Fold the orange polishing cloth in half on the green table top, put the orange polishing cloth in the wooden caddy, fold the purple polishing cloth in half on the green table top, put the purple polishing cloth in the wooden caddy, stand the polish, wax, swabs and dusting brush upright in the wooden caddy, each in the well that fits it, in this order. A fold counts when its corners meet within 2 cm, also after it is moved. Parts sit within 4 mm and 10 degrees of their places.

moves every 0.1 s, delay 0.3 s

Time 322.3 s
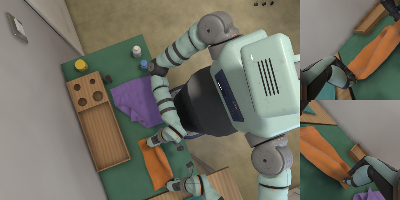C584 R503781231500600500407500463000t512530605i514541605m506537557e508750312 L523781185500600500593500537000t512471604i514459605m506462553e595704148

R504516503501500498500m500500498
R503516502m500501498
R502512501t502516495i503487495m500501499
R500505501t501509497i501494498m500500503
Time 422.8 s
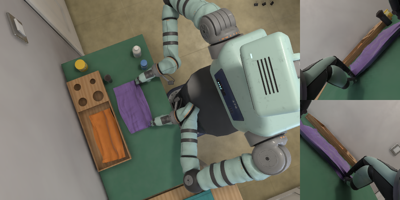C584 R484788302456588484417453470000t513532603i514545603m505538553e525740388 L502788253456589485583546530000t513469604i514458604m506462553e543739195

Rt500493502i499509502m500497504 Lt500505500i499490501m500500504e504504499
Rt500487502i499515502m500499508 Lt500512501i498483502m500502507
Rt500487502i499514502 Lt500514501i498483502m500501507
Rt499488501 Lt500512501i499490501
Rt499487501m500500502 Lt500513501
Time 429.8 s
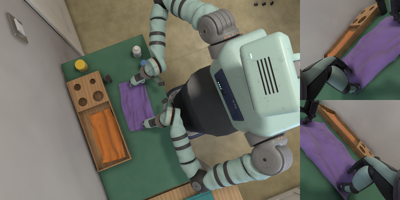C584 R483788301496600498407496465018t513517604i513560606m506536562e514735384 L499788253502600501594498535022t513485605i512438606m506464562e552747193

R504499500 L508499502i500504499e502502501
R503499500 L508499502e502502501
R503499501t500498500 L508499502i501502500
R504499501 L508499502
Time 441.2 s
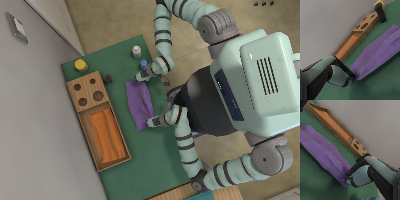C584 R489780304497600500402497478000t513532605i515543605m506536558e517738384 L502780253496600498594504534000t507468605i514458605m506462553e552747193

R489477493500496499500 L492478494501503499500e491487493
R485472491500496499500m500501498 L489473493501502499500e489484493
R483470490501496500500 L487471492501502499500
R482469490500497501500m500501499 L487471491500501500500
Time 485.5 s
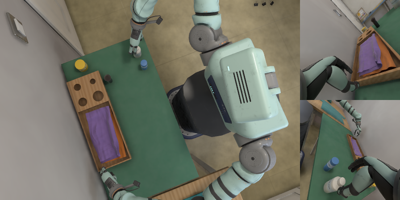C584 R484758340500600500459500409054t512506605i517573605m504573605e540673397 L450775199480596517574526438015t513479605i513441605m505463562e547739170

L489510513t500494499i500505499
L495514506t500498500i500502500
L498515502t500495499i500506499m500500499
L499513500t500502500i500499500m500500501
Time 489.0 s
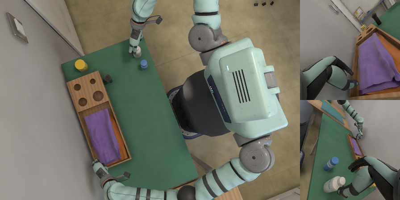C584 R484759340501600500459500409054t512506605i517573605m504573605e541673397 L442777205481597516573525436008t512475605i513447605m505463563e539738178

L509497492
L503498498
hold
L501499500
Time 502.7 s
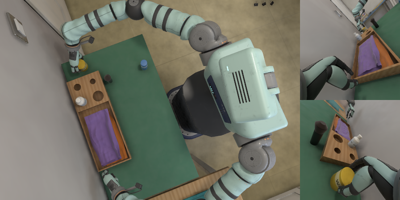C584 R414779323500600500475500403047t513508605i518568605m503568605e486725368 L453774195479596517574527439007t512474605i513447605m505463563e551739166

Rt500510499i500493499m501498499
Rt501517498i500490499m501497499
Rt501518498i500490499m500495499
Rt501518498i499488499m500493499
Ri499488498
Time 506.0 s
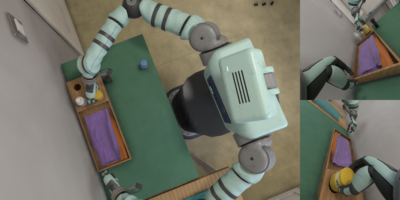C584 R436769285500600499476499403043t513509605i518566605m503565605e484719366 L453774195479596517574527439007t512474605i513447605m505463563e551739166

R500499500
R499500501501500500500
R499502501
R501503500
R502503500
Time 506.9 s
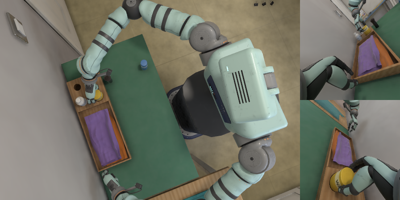C584 R435771285500600500476500403043t513509605i518566605m503565605e484720365 L453774195479596517574527439007t512474605i513447605m505463563e551739166

R501503500
R502504500
R502504500
R501503500
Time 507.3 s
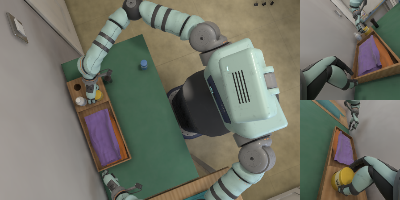C584 R435774285500600500476500403043t513510605i518566605m503565605e484721365 L453774195479596517574527439007t512474605i513447605m505463563e551739166

R501503500t501514499i499492499m500495499
Rt500505500i500497500m500498500
R501499500t500499500i500501500m500501500
Rt500499500i500501500
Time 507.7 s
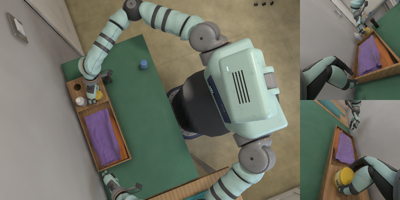C584 R435776285500600500476500403043t513510605i518566605m503565605e484722365 L453774195479596517574527439007t512474605i513447605m505463563e551739166

Rt500499500i500502500m500502500
Rt500498500i500502500m500503500
Rt500495500i500505500m500507500
Rt500497500
Rt500499500
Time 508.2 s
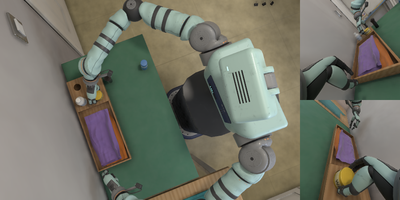C584 R435777285500600500476500403048t513507605i518568605m503567606e484723365 L453774195479596517574527439007t512474605i513447605m505463563e551739166

Rt499501500
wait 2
R502488500
R502476500t500502500i500498500m500497500
R503465502t500504500i500495500m500495500
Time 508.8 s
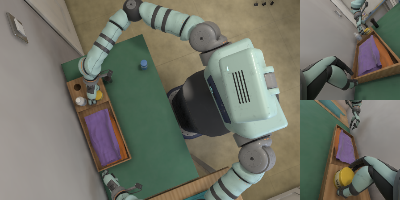C584 R435777285500600500476500403055t513505605i518573605m503573606e484723365 L453774195479596517574527439007t512474605i513447605m505463563e551739166

R508460505500499500500
R521473513500495500500t500504500
R534489522500492500500t500502500e514487525
R541497527500491499500t500507499i500495499m500497499
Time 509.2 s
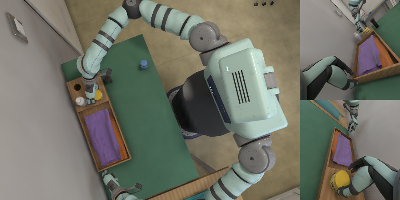C584 R436768286500600500476500403052t513506605i518571605m503571606e484718366 L453774195479596517574527439007t512474605i513447605m505463563e551739166

R542500528500491499500t500501500i500499500m500499500
R542501528500491499500i500501500
R542501527500491499500m500501500
R542501527500491499500
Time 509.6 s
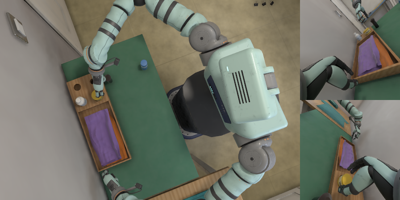C584 R448761294499600500485500401044t513511605i518567605m503568605e491711377 L453774195479596517574527439007t512474605i513447605m505463563e551739166

R542501527500491499500
R542501527500491499500
R542501527501491499500
R540500526501491499500
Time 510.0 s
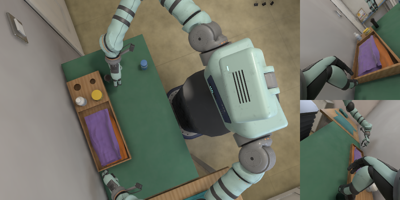C584 R466762306499600500498500400044t513511605i518568605m503568605e503705390 L453774195479596517574527439007t512474605i513447605m505463563e551739166

R536500524500492499500
R528500519500494499500
R520500513500496499500
R510500507
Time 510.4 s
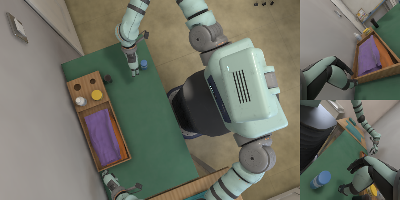C584 R484762317499600500512500401044t513511605i518568605m503568605e517692396 L453774195479596517574527439007t512474605i513447605m505463563e551739166

R504499502
hold
hold
R499506501500499500500
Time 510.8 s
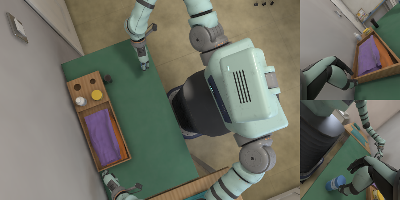C584 R493763323500600500518500402044t513511605i518568605m503568605e523683397 L453774195479596517574527439007t512474605i513447605m505463563e551739167

R497514502
R498519501
R500520500
R501517500
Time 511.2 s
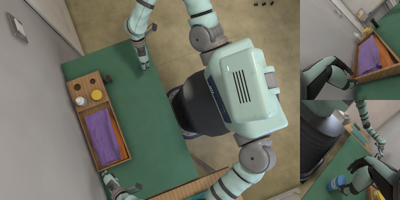C584 R492764323500600500519500402044t513511605i518568605m503568605e523684397 L453774195479596517574527439007t512474605i513447605m505463563e551739166

R502512500
R502506500
hold
hold
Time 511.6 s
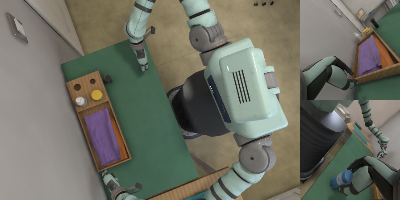C584 R491773324501600500519500402044t513511605i518568605m503568605e519691397 L453774195479596517574527439007t512474605i513447605m505463563e551739166

Rt500503500i500497500m500497500
Rt500505500i500495500m500495500
Rt500505500i500495500
Rt500505500i500495500m500495500
Rt500505500i500495500m500495500
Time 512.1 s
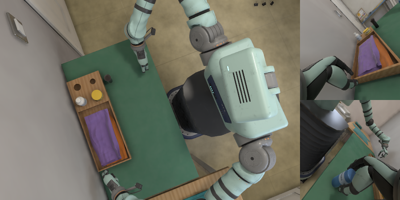C584 R492775324500600500519500402042t513512605i518566605m503566605e518692397 L453774195479596517574527439007t512474605i513447605m505463563e551739166

Rt500505500i500495500m500495500
Rt500505500i500495500m500495500
Rt500500499i499500500m500495500
Rt500504499i500498500m500499500
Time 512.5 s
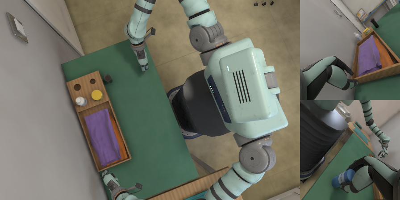C584 R492775324500600500519500402030t513518605i518560605m503560605e518692397 L453774195479596517574527439007t512474605i513447605m505463563e551739167

Rt501511498i500494499m501498499
Rt501518496i500490497m501497498
Rt501518496i499489497m500495498
Rt501518495i499488497m500494498
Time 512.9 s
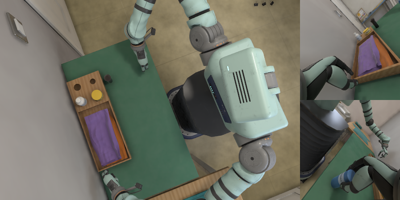C584 R492775324500600500519500402027t513518605i518559606m503558606e518692397 L453774195479596517574527439007t512474605i513447605m505463563e551739167

hold
hold
R501487500
R501474500
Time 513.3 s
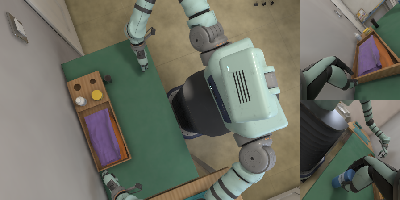C584 R492775324500600500519500402025t512520605i518558605m503558605e518692397 L453774195479596517574527439007t512474605i513447605m505463563e551739167

R502462500
R501455500
R494454497500501500500
R485459494500502500500
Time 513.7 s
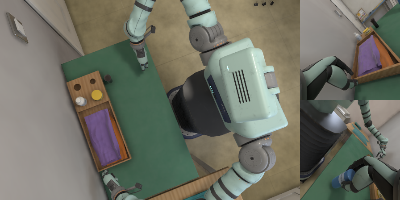C584 R492768324500600500519500402025t512521604i518558606m503558605e520688397 L453774195479596517574527439007t512474605i513447605m505463563e551739166

R471475490500504500500
R459491486499507500500
R453498484499508500500e462542495
R452499482500508500500e461540489
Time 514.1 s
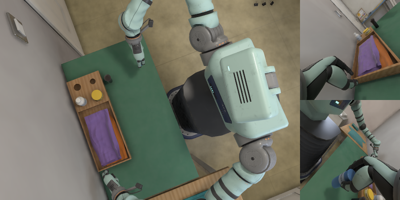C584 R487750322500600501517501401025t512521604i518558606m503558605e526680396 L453774195479596517574527439007t512474605i513447605m505463563e551739167

R453499482500508501500
R454498482500508501500t502517496
R454498482500508501500
R454499482500508501500
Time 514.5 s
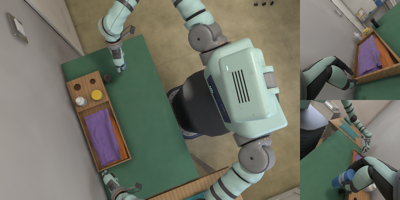C584 R466749315501600500505500400025t512521604i518558606m503558605e511696394 L453774195479596517574527439007t512474605i513447605m505463563e551739166

R453499483500507502500
R453499483501507502500
R453499482501508501500
R454499482500508501500
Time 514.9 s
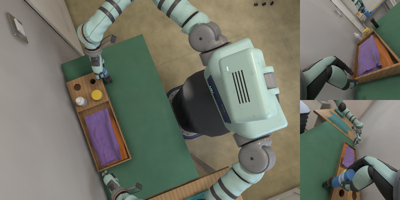C584 R445749307501600499494499400025t513520605i518558606m503558605e496707384 L453774195479596517574527439007t512474605i513447605m505463563e551739166

R455499483500508502500
R458501484500508502500e480501456
R469509488500506502500
R481517492501503502500
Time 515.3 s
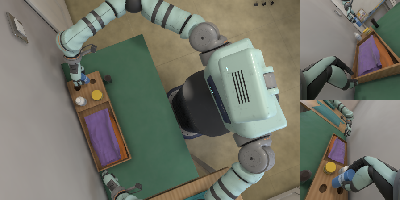C584 R424749300501600500483500401025t513520605i518558606m503558605e485712368 L453774195479596517574527439007t512474605i513447605m505463563e551739166

R491525497501502501500
R498527499
R501524500
R501519500500500501500
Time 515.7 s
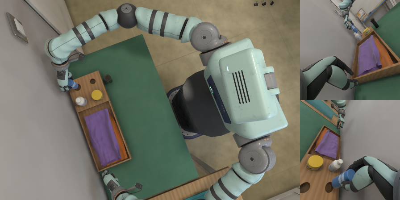C584 R411754295500600500476500403025t513520605i518558606m503558605e479714354 L453774195479596517574527439007t512474605i513447605m505463563e551739166

R501510501
R502502500
hold
R502498500t503517495
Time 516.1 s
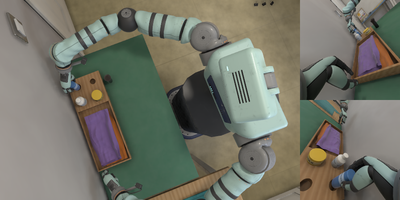C584 R411765296500600500476500403025t513520605i518558606m503558605e479720352 L453774195479596517574527439007t512474605i513447605m505463563e551739166

hold
hold
R501499501
R500500503
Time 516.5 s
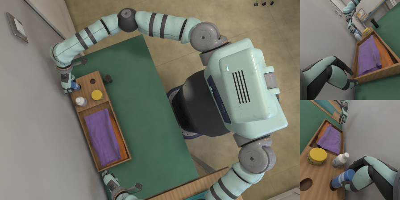C584 R411765295500600500476500403025t513520605i518558606m503558605e479720352 L453774195479596517574527439007t512474605i513447605m505463563e551739166

R501502503
R502503501
R501503500
R501504500
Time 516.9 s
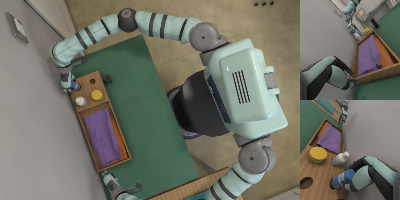C584 R410765296500600500476500403025t514521605i518558606m503558605e479720352 L453774195479596517574527439007t512474605i513447605m505463563e551739166

R502504500
R502503500
R501503500
R501504500
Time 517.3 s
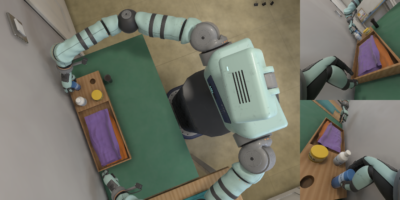C584 R410768296500600500476500403025t514521605i518558606m503558605e479721352 L453774195479596517574527439007t512474605i513447605m505463563e551739166

R502504500
R502504500
R502504500t500517495
R502503500t500513497i500491498m500495499
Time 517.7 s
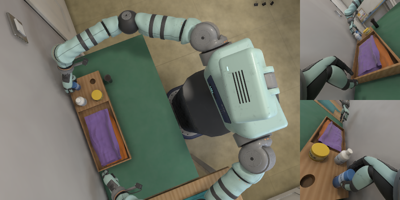C584 R410770296500600500476500403025t514521605i518558606m503558605e479723352 L453774195479596517574527439007t512474605i513447605m505463563e551739166

Rt500504499i500497499m500498499
Rt501499500i500501500m500501500
R502498500t501499500i500501500
Rt501499500i500502500m500502500
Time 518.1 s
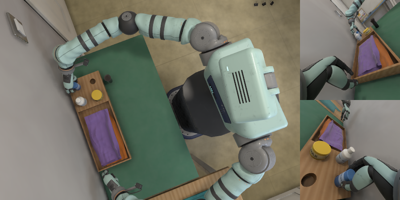C584 R410773296500600500476500403025t513520605i518558606m503558605e479724351 L453774195479596517574527439007t512474605i513447605m505463563e551739166

Rt500498500i500502500m500503500
Rt500495500i500505500m500505500
Rt499496500i500504500
Ri500502500
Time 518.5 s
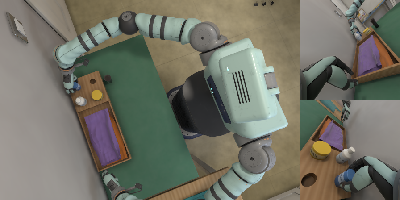C584 R410773296500600500476500403029t514518605i518561606m503560605e479724351 L453774195479596517574527439007t512474605i513447605m505463563e551739166

hold
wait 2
R501487500
R502476501t500498500i500502500m500502500
R510469503t500496500i500504500m500504500
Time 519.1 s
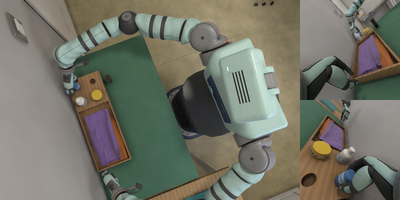C584 R410773296500600500476500403037t513514605i518564606m503564605e479724351 L453774195479596517574527439007t512474605i513447605m505463563e551739166

R518469505
R531481509e510488532
R543495512499500499500e517491541
R549502513
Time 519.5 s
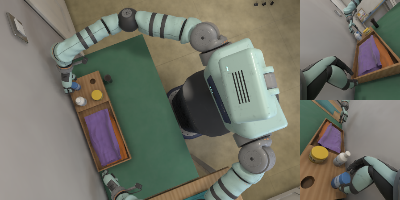C584 R412765297499600500476500403041t513513605i518566606m503566605e480720355 L453774195479596517574527439007t512474605i513447605m505463563e551739166

R549503513
R547502512
R543502511
R534502509
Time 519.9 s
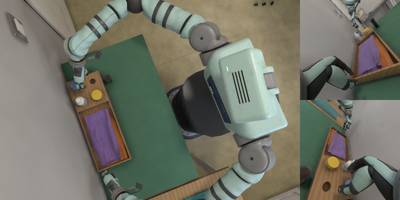C584 R428761301499600500475499403045t513510605i518568606m503568605e487715372 L453774195479596517574527439007t512474605i513447605m505463563e551739166

R523501506
R512500503
hold
hold
